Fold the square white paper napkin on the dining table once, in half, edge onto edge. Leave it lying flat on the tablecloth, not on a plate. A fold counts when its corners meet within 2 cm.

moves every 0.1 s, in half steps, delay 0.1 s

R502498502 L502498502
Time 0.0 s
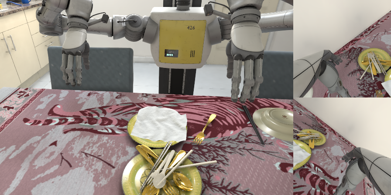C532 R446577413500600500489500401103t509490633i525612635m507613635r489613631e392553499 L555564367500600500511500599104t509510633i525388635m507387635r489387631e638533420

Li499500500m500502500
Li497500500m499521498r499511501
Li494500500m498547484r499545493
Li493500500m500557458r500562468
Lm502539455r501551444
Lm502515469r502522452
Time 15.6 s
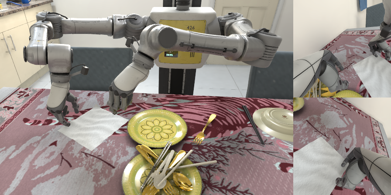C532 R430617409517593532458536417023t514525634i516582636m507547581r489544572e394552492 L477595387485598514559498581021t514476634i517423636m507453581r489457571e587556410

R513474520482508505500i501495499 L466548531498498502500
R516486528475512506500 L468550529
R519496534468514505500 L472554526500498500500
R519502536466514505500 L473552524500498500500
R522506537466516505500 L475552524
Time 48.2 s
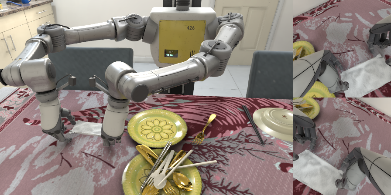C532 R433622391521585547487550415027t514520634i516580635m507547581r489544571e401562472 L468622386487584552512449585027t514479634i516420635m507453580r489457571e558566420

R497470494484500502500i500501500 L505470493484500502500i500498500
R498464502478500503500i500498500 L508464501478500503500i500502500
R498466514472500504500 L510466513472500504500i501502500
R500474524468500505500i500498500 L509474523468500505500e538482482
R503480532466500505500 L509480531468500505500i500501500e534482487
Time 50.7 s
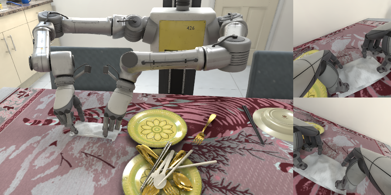C532 R438622398526596500485504401032t513518634i516584635m507547581r489544571e392555500 L466622394472596508515496599033t513483634i516415635m507453580r489457571e571561414

R501510496 L501512496
R502508498 L502508500
L502504502
hold
hold
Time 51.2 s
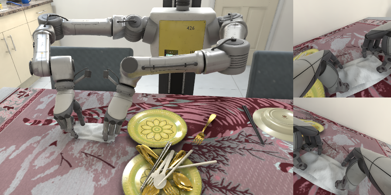C532 R438624397526597500485504401032t513518634i516585635m507547581r489544571e392556499 L465625393472596508515496599033t513483634i516415635m507453580r489457571e570562414

L502498502
R502492502 L502492502
R502484502 L502484502i500500501
R502470502 L502470502
R502458502 L502460502
R502450502 L502450502
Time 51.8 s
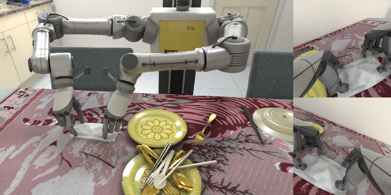C532 R438619397526597500485503401032t513518634i516585635m507547581r489544571e392554500 L466620393472596508514496599033t513483634i516415636m507453580r489457571e571559414

R503452504 L502450502
R502468502 L502468502
R502486502
hold
hold
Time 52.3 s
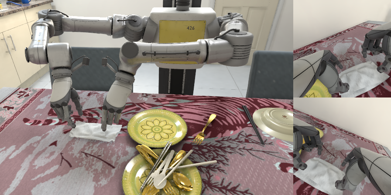C532 R438613397526597500485504401032t513518634i516585635m507547581r489544571e392552501 L466613393472596508514496599033t513483634i516415636m507453580r489457571e571556414

Rt500502500i500498500 L520468499
R507498503t501506500i500495500 L540438496
R531498504499500504500t501509500i500492500 L554428496
R555500506497500507500t501510500i500490500 L559436501500500498500e549472491
R566502508497500508500t501510500i500489500 L565442504499500496500
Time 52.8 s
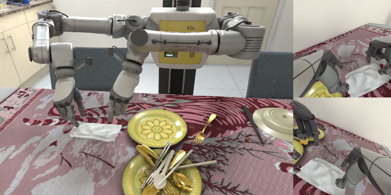C532 R444613398524597499485502401019t515526634i516576635m507547581r489544571e392552499 L475600393472596508514496599033t513483634i516415636m507453580r489457571e581548412

R568502510497500508500t502509500i501489500 L572450512499500492500
R568502510495500509500t500501499i501497499m500500499 L579458515497500490500
R568500508495500507500t500506498i501493498m500500497r500500498 L584464518497500490500
R566502508497500507500t500500501i500498500m499500500r500500501 L586470520496500488500
R562504507497500507500t500501501r500500501 L586472522496500488500
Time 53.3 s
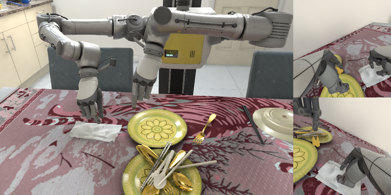C532 R461614400517598495485498401005t516535633i517565634m507547579r489544570e395555489 L496590396479598504514499599033t513483634i516415636m507453580r489457571e598539411

R556508508497500507500t500501501 L586474522496500488500
R552510507497500507500t500503499i500498499 L582476520496502488500
R539522504t500501500i499500500 L553484514
R527528502t500502500i500499500e512514472 L521494507501500496500
R510522501t501506499i501495499m500500498r500500498e508510483
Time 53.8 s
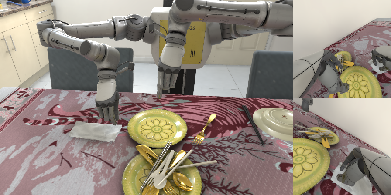C532 R472618401513599493485495401004t516536634i517565635m506547580r489544571e397559481 L512585399485599502515501599033t513483634i516415636m507453580r489457571e609534413

Rt501511497i502490497m501500496r500500497
R502498502t500499500i500502500m500500501r500500501
Rt499494501i499506502m500500502r500500502
hold
Ri499502501
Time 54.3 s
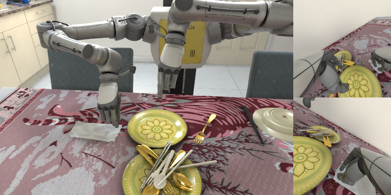C532 R472620400513599493485495401003t516537634i517565635m507547580r489544571e398560479 L512585399486599502514500599033t513483634i516415636m507453580r489457571e609533413

R500482502t499495500i499505500 Lt499503500i500497500
R500452502t499492500i499508500 Lt499506500i500494500
R499430504t498490500i499510500 Lt498509500i500491500
R491424507500500502500t498489500i499511500 Lt498510499i500490499
R477428511502502502500t498489500i500511500 Lt498511499i500489499
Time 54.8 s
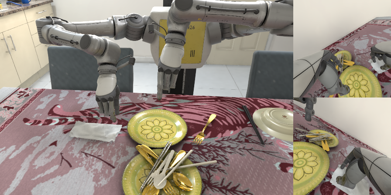C532 R472610401513599493485495401017t515527634i516574635m507547580r489544571e398556480 L512585399486599502514500599044t512491634i516407636m507453580r489457571e609533413

R458432518502504502500t498489500i500511500 Lt498511500i500489500
R441438527503506504500t498490500i500511500 Lt498511500i500491500
R430446533503506504500t498490500i500510500 Lt498510499i500491499
R422450536505506503500t498489500i500510500 Li500493499
R418454536505508503500t498489500i500510500
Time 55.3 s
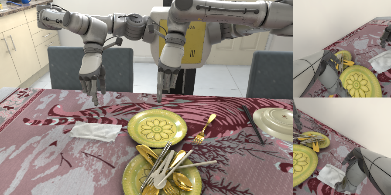C532 R457594407511599495481497402043t512510634i516592636m507547580r489544571e395545494 L512585399486599502514500599071t509508633i516390635m507453580r489457571e609533413

R416454537505508505500t498489500i500511500
R416456537505508505500t498490500i500511500
R436466530t498490499i500510499
R470482515502502502500t499493499i500507499
hold
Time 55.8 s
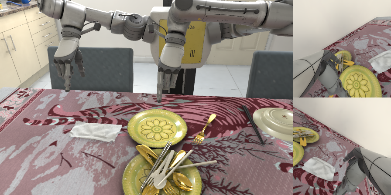C532 R437584416507600498475500403071t509491633i516611635m507547580r489544571e394535516 L512585400486599502514500599072t509510633i516389635m507453580r489457571e609533413

L502498500
R502498502
hold
hold
hold
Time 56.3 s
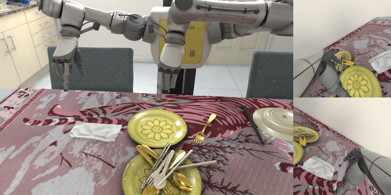C532 R437584416507600498475500403072t509490633i516611635m507547580r489544571e394535516 L512585399486599502514500599072t509510633i516389635m507453580r489457571e609533413

hold
hold
hold
hold
hold
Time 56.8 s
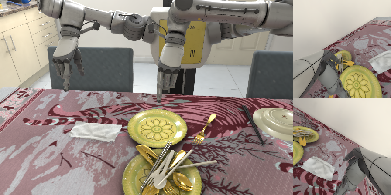C532 R437584416507600498475500403072t509490633i516611635m507547580r489544571e394535516 L512585399486599502514500599072t509510633i516389635m507453580r489457571e609533413

hold
hold
hold
hold
hold
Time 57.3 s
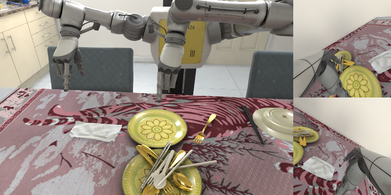C532 R437584416507600498475500403072t509490633i516611635m507547580r489544571e394535516 L512585399486599502514500599072t509510633i516389635m507453580r489457571e609533413

done
